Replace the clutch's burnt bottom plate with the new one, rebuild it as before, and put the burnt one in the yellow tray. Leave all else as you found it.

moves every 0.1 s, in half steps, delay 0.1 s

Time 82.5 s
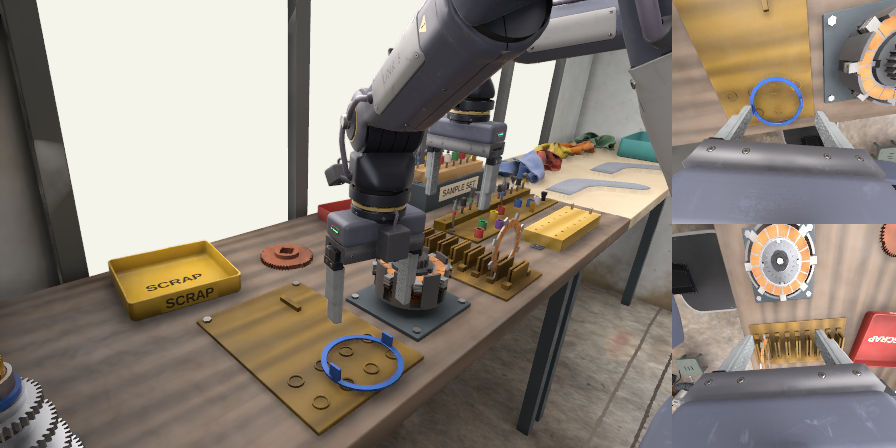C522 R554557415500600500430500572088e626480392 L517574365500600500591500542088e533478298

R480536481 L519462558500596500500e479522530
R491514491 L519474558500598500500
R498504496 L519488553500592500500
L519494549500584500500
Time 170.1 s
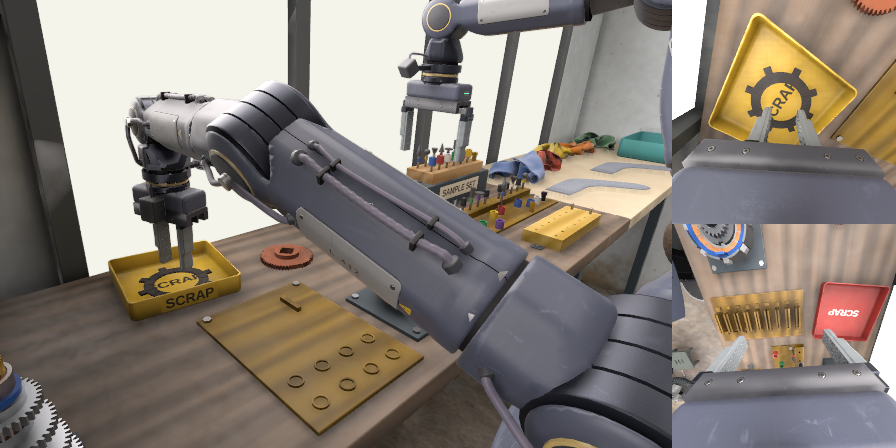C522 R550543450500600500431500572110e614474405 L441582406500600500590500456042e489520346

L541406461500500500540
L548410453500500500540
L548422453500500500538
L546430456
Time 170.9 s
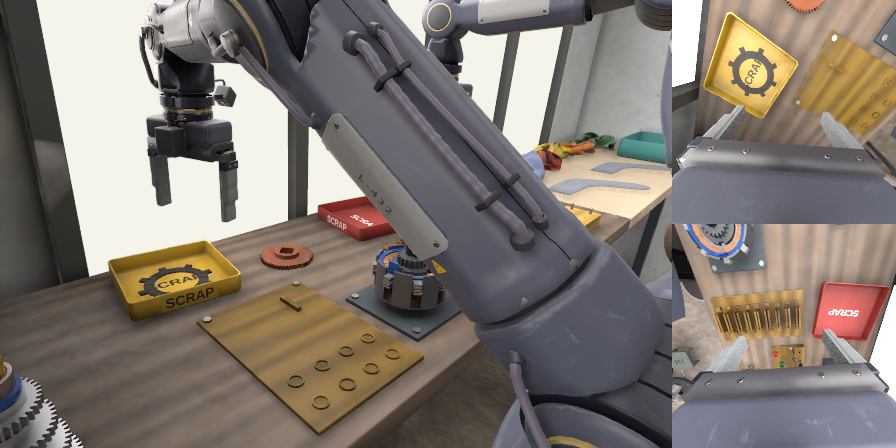C522 R550543450500600500431500572110e614474405 L455555393499600500590501456110e497493327

hold
hold
hold
hold
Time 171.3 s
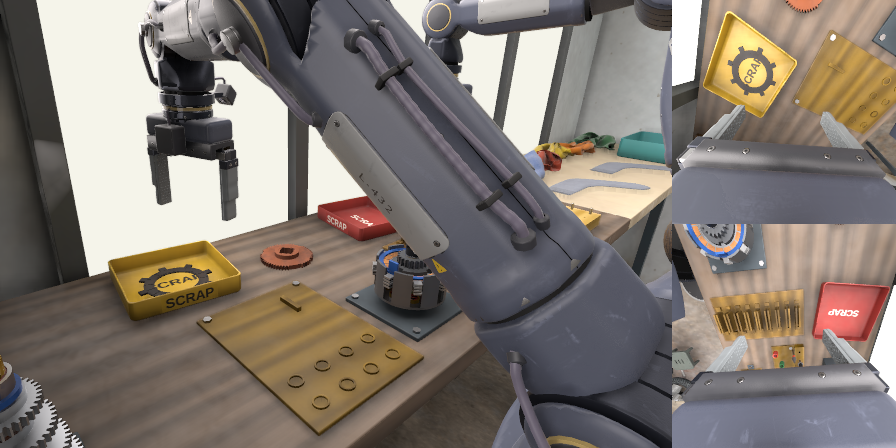C522 R550543450500600500431500572110e614474405 L455555393499600500590500456110e497492326

hold
hold
hold
hold
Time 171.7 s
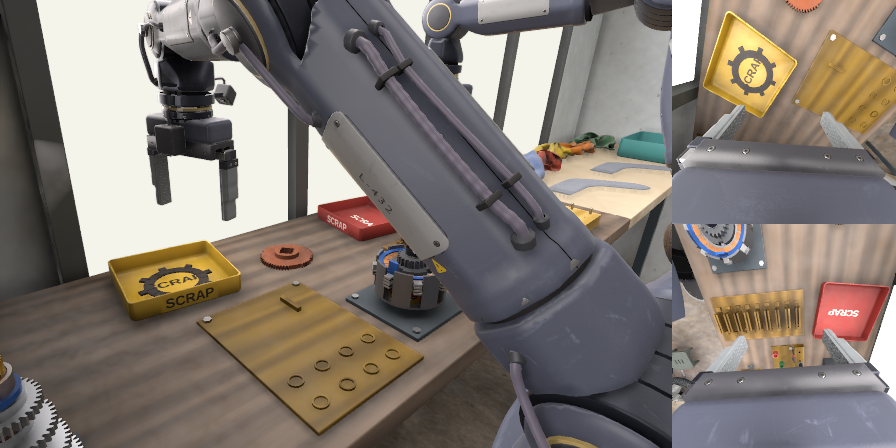C522 R550543450500600500431500572110e614474405 L455555393499600500590500456110e497492326

hold
hold
hold
hold
hold
L502498499
done
